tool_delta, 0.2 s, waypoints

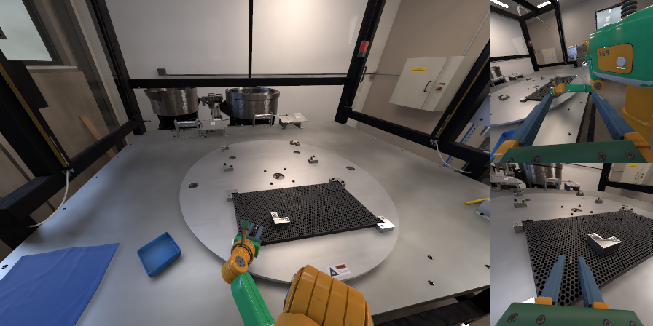R 45 541 416, 31 42 85, 94 0 -34, 26. L -273 335 8, 87 7 49, 48 6 -87, 80. Camera 1482, 0 51 86, 100 0 0

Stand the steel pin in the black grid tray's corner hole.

R499499500500500500500 L500500500
